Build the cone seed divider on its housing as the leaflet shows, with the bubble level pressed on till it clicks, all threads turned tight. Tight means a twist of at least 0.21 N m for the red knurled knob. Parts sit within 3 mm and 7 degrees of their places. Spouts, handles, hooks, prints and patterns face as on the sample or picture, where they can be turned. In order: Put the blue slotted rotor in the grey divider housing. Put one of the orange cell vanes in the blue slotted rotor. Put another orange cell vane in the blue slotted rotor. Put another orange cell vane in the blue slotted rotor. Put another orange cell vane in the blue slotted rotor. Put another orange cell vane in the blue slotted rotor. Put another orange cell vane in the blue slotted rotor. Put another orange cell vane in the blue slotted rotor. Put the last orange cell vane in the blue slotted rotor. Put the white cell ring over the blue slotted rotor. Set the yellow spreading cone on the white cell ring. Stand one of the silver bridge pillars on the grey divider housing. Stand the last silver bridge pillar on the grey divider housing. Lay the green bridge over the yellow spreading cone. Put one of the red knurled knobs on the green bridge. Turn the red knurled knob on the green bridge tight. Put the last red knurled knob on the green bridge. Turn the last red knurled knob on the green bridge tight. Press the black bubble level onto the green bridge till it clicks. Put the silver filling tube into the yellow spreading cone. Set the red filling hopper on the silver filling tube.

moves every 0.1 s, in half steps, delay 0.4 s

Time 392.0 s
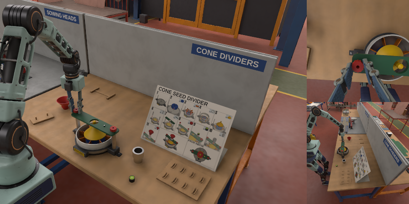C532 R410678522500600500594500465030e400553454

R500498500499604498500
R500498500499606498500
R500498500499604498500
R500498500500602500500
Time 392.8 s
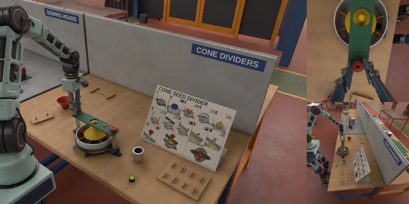C532 R410678522500600500466500406030e388554456

hold
hold
R500502500498496501500
R500502500500478500500
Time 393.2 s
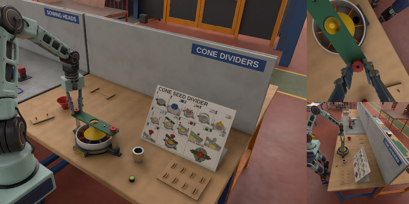C532 R410678522500600500417500444034e382556457

R500500500500454500500
R499500498500426500500
R502500499500404500500
R502500499500394500500
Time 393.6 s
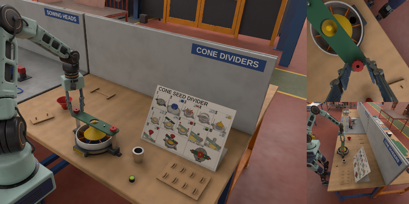C532 R410678522499600500417499444044e383556457

R500500500500390500500
R500500500500390500500
R500500500498390501500
R500500500498390501500
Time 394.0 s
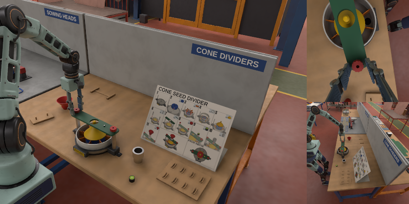C532 R410678522500600500464500407044e389554456

R500500500501390502500
R500500500501390502500
R500500500500388500500
R498500501500388500500
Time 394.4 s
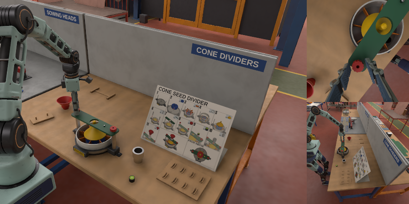C532 R410678522500600500535500406044e394553455

R500500500500388500500e523502498
R502500499500388500500
R500500500498390501500
R500500500498390501500
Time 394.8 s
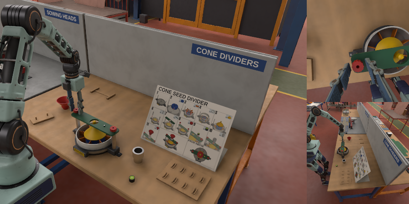C532 R410678522500600500593500462044e401553454

R500500500501390502500
R500500500501390502500
R500500500500390500500
R500500500500390500500
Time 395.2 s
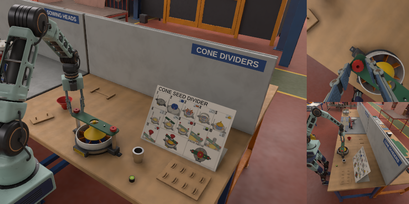C532 R410678522500600500590500543044e407553453

R500500500500390500500
R500500500500390500500
R500502500500390500500
R500502500498390501500
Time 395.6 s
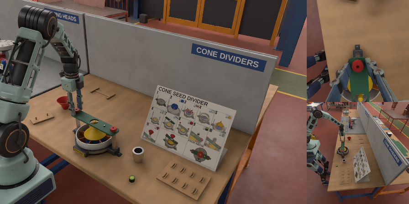C532 R410678522500600500518500598044e416554452

R500500500499390503500
R500500500501392502500
R500500500500396500500
R498500501500418500500
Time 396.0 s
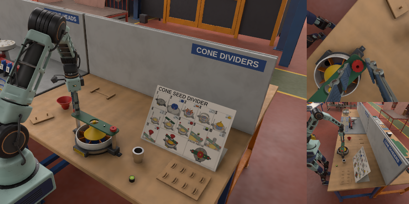C532 R410678521500600500440501580044e423557452

R500500500501442502500
R500500500501468502500
R500500500500488500500
hold
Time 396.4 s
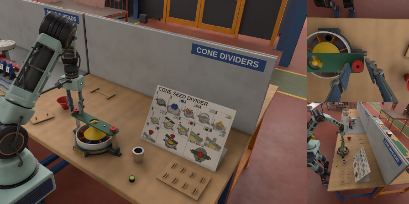C532 R410678522500600499401500514044e430560451

hold
R500502500500494500500
R500502500500488500476
hold
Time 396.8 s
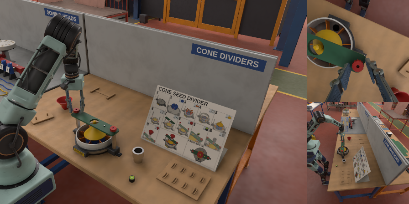C532 R410678522500600500400500493044e432561451

hold
hold
hold
hold
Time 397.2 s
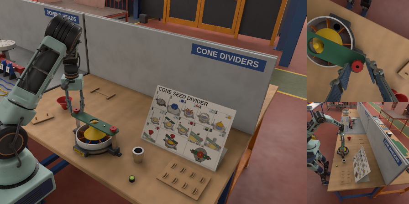C532 R410678522500600500401500488038e432561451

R500500500500502500500
R500500500500520500500
R500500500500544500500
R499500498500570500500
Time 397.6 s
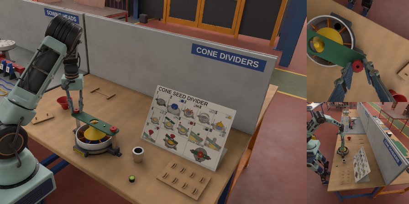C532 R410678522500600500401500488030e432561451

R499500498500588500500
R499500498500600500500
R497500499500602500500
R497500499500604500500
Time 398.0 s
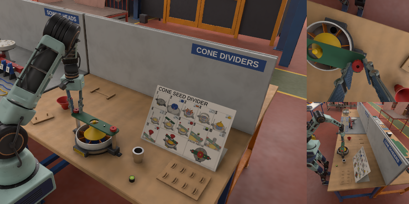C532 R410678522500600500401500510030e431560451

R497500499500604500500
R497500499500604500500
R498500501499604498500
R498500501499604498500
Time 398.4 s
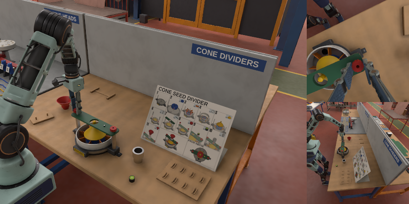C532 R410678522500600500434500575030e424557451

R498500501500606500500
R498500501500604500500
R498500501500602500500
R498500501500604500500
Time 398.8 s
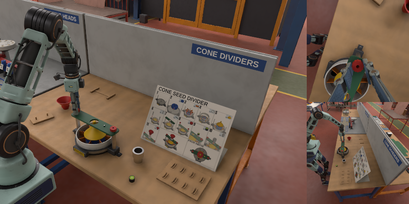C532 R410678522500600500506500600030e417555452

R498500501500606500500
R499500503500604500500
R499500503500606500500
R499500503500604500500
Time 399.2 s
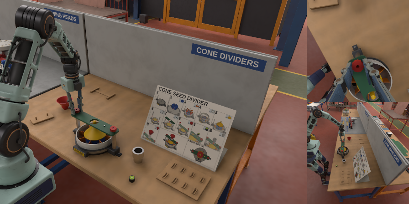C532 R410678521500600500580500560030e409553453

R499500503500606500500
R499498503500604500500e463502507
R499498503500604500500
R501498502499604498500
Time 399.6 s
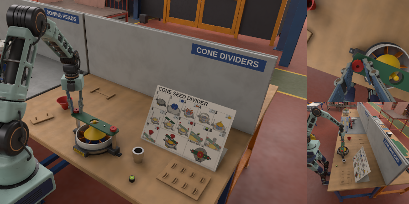C532 R410678521500600500600500495030e404553453

R501498502499606498500
R501498502499604498500
R501498502499604498500
R501498502499604498500
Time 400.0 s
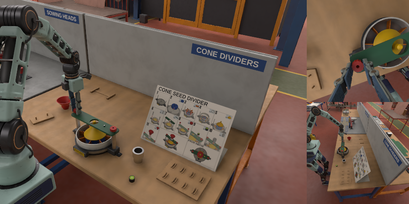C532 R410678521500600500568500426030e397553454

R500498500499602498500
R502498499499602498500
R502498499499596498500
R502498499500578500500
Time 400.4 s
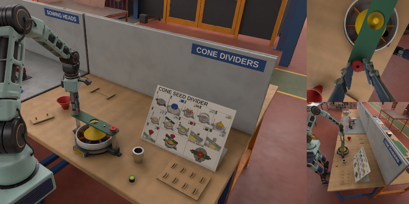C532 R410678522500600500486500401030e389554456

R502498499500556500514
R500498500500530500500
hold
hold
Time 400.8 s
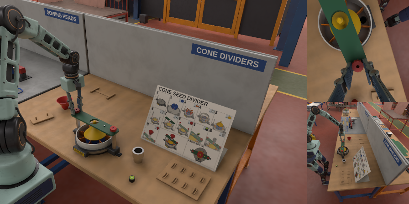C532 R410678522500600500430500428030e384555456

R499500498499496498500
R499500498499478498500
R500500500500454500500
R503500501498426501500
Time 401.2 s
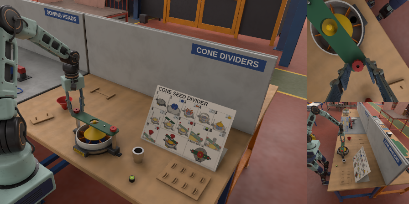C532 R410678522500600500417500444044e382556457

R502500499498404501500
R500500500500394500500
R500500500501392502500
R500500500501390502500
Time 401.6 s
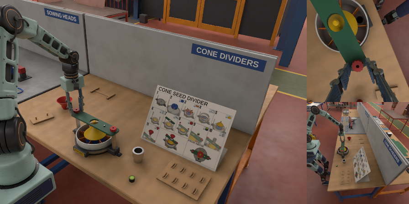C532 R410678522500600500440500420044e385555456

R500500500500390500500
R500500500498390501500
R498500501498388501500
R500500500500388500500
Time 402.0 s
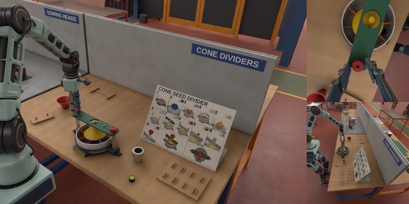C532 R410678522500600500517500401044e392554455

R500500500500390500500
R500500500500388500500
R500500500501388502500
R500500500499388503500
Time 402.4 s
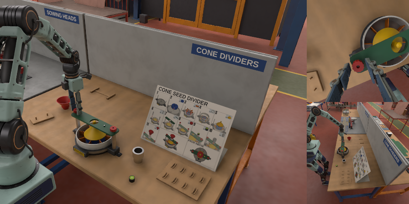C532 R410678522500600499578500437044e397553455

R500500500500390500500
R500502500500390500500
R500500500500388500500e525504497
R500500500500390500500
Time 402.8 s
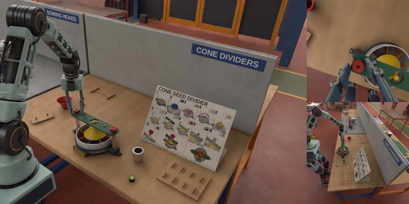C532 R410678522500600500597500526044e406553453

R500500500500390500500
R500500500498392501500
R500500500498390501500
R500500500500388500500
